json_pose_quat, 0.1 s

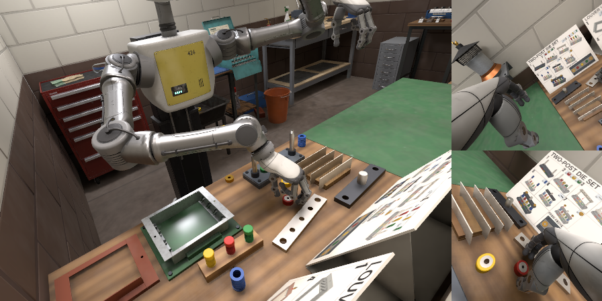R 706 -30 28, 0 -1 -100, 92 38 0, 46, tips 13 19 134, 26 82 135, 7 82 135, -11 43 71. L 615 335 363, 0 0 -100, -100 0 0, 66, tips 12 -10 134, 25 -92 136, 6 -92 136, -11 -44 71. Base. Camera 1066 -433 534, -73 44 -53, 58 80 -13
{"right": {"position": [0.706, -0.030, 0.028], "rotation": [0.003, 0.555, 0.832, -0.001], "gripper": 0.046, "thumb": [0.013, 0.019, 0.134], "index": [0.026, 0.082, 0.135], "middle": [0.007, 0.082, 0.135], "ring": [-0.011, 0.043, 0.071]}, "left": {"position": [0.615, 0.335, 0.363], "rotation": [0.001, 0.707, -0.707, 0.000], "gripper": 0.066, "thumb": [0.012, -0.010, 0.134], "index": [0.025, -0.092, 0.136], "middle": [0.006, -0.092, 0.136], "ring": [-0.011, -0.044, 0.071]}, "base": [0.000, 0.000, 0.000]}

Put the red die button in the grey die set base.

{"right": {"position": [0.705, -0.030, 0.018], "rotation": [0.004, 0.555, 0.832, -0.001], "middle": [0.007, 0.083, 0.135]}, "left": {"rotation": [0.000, 0.707, -0.707, 0.000]}}
